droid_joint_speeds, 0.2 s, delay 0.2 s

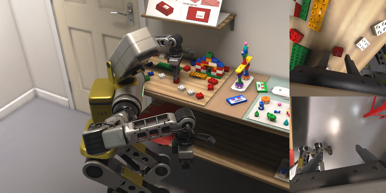R joints 26 118 -11 108 120 -97 11, 291 -447 159, 0 0 -100, 0 -100 0, 110. L joints 118 98 -99 134 -79 107 22, 262 369 54, 0 0 -100, -27 -96 0, 46. Torso joints 216. Base. Camera 277 -1372 1074, -10 83 -55, 99 7 -8

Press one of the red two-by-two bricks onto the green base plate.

[0.00, 0.00, 0.00, 0.00, 0.00, 0.00, 0.00, 0.00, -0.18, 0.07, -0.14, 0.05, -0.18, -0.24, -0.05, 0.58, 0.000, 0.000, 0.000, 0.00]
